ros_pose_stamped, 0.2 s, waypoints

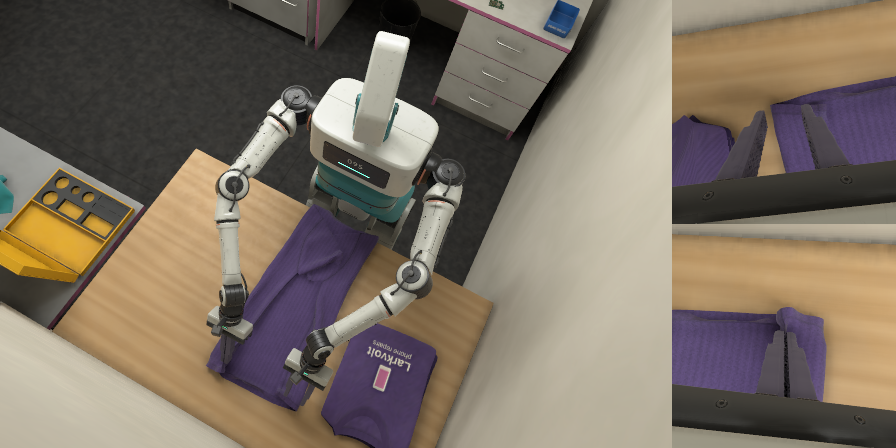R 729 -95 849, 51 13 -85, 0 -99 -16, 2. L 727 146 872, 48 0 -88, 0 -100 0, 44. Base. Camera 865 214 2456, -39 -13 -91, -47 88 8
right_pose: {position: {x: 0.7293, y: -0.0953, z: 0.8493}, orientation: {x: -0.961, y: 0.021, z: -0.266, w: 0.076}}
right_gripper: {position: 0.0021}
left_pose: {position: {x: 0.7269, y: 0.1464, z: 0.8717}, orientation: {x: 0.969, y: -0.001, z: 0.245, w: 0.001}}
left_gripper: {position: 0.0445}
base: {forward: 0.0000, left: 0.0000, turn_left: 0.000}

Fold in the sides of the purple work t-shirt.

right_pose: {position: {x: 0.7292, y: -0.0780, z: 0.8451}, orientation: {x: -0.958, y: 0.020, z: -0.275, w: 0.076}}
right_gripper: {position: 0.0000}
base: {forward: -0.0001, left: 0.0000, turn_left: 0.000}
